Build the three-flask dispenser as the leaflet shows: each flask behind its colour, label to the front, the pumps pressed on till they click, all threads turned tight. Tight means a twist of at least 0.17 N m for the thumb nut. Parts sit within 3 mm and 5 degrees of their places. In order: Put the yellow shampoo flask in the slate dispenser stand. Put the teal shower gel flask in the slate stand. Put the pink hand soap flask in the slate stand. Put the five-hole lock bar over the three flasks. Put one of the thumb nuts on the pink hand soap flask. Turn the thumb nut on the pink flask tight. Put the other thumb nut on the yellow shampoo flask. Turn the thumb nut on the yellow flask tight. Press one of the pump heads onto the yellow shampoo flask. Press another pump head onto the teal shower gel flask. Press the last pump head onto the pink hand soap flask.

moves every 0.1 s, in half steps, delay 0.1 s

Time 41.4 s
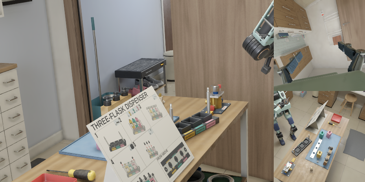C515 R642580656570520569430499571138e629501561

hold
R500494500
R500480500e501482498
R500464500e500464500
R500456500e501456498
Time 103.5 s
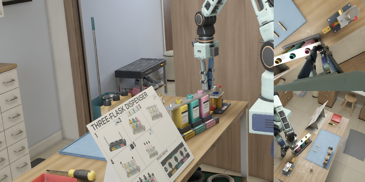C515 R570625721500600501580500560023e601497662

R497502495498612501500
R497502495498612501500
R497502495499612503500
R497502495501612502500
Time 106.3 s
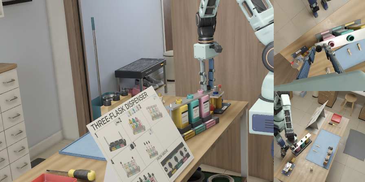C515 R570626720500600500435500424036e583500654

R500500500500384500500
R500500500500384500500
R500500500500386500500
R500500500500386500500
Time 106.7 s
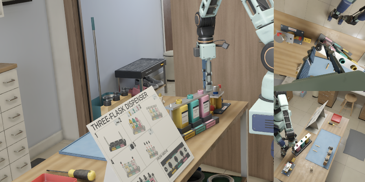C515 R570626720500600500519500402036e589499657

R502500499500384500500
R500500500500384500500
R500500500500384500500
R501500502500386500500
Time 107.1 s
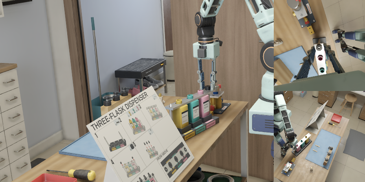C515 R570626720500600500588501453036e594498659

R503500501499384498500
R500500500499384498500
R500500500500386500500
R500500500500384500500
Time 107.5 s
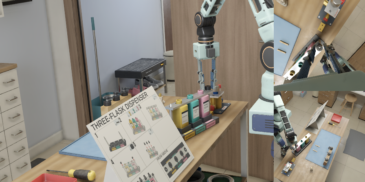C515 R570626720500600500592500538036e598498661

R500500500500384500500
R500500500500384500500
R501500502499384498500
R501500502499384498500
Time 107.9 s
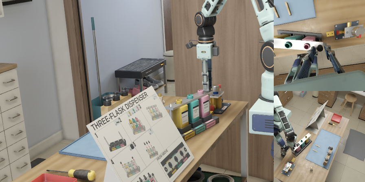C515 R570626720499600500528500596036e603498663

R500500500500384500500
R500500500500384500500e530502512
R500500500500392500500
R501500502500432500500
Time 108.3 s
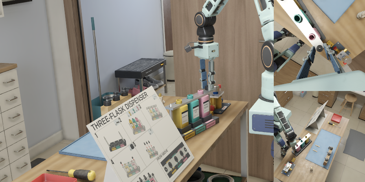C515 R570626720500600500444500583036e608498666

hold
hold
hold
R500500500500500500464
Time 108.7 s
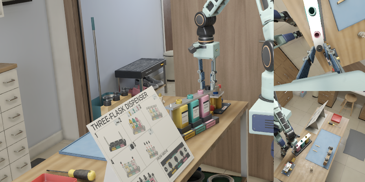C515 R570626721500600500422500562036e610499667

hold
hold
hold
R500500500
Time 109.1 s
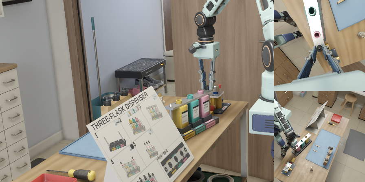C515 R570626721500600500422500562024e610499667

hold
R500500500500508500500
R500500500500546500500
R500500500500586500500
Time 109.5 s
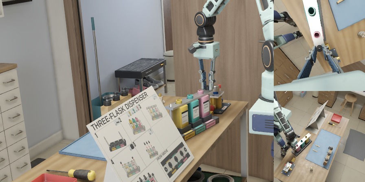C515 R570626721500600500423500564023e610499667

R500500500501604502500
R501500497501608502500
R501500497500608500500
R501500497500610500500
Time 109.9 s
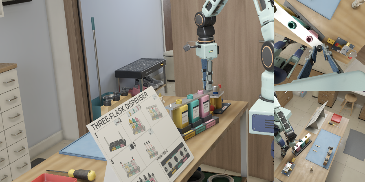C515 R570626721499600500486500599023e606498665

R502500496500608500500
R501500495500606500500
R501500495500608500500
R500500493500608500500
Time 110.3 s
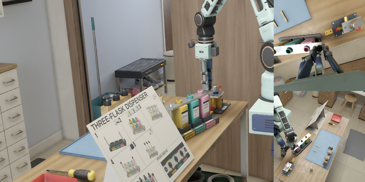C515 R570626721500600500564500577023e601498662

R500500493500610500500
R499500494498608501500
R498500492498608501500
R498500492498608501500
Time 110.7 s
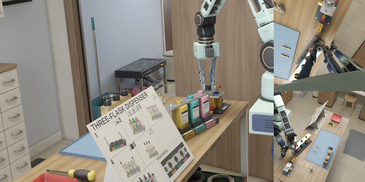C515 R570626721500600501600500505023e596498660

R498500492498608501500
R496502493499608503500
R496502493499608503500
R496500493499608503500e483502491
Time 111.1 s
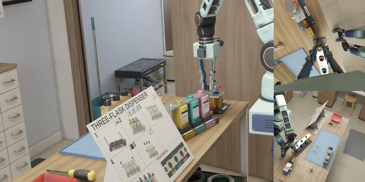C515 R570626721500600501571500429023e591498658

R494500494498608501500e483502491
R494502494499608503500
R494502494501608502500
R494502494500606500500
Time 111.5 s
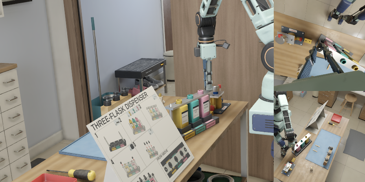C515 R570626721500600500495500400023e587499656

R495502496500608500500
R495502496500608500500
R495502496500608500500
R495502496500600500500e459514482
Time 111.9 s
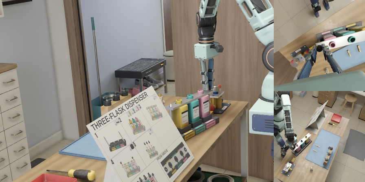C515 R570626721500600500431500428023e581501653

R496502498500562500500
R496500498500520500500
hold
R496500498500500500500
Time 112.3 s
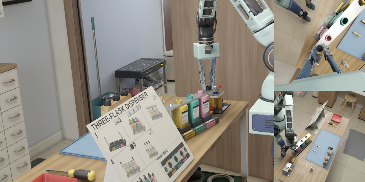C515 R570626721500600500402500479023e575503651

hold
hold
R496500498500498500513
hold
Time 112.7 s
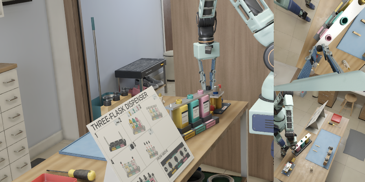C515 R570626721500600500402500480023e575503651

hold
hold
R500502500500492500500
R500502500500450500500
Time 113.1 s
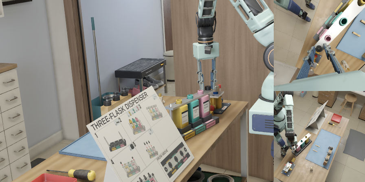C515 R570626721500600500402500479036e575503651

R500500500500406500500
R503498501500388500500
R500500500500386500500
R500500500500386500500
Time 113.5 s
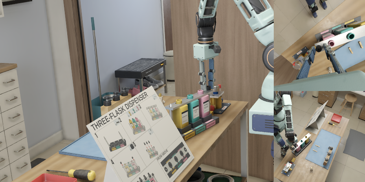C515 R570626721500600500431500428036e580501653

R500500500500384500500
R500500500500384500500
R500500500500384500500
R500498500500386500500
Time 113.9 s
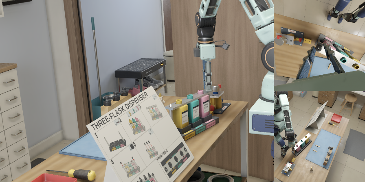C515 R570626720500600500513500401036e586499656

R500500500500384500500
R500500500499384498500
R500500500499384498500
R500500500500384500500
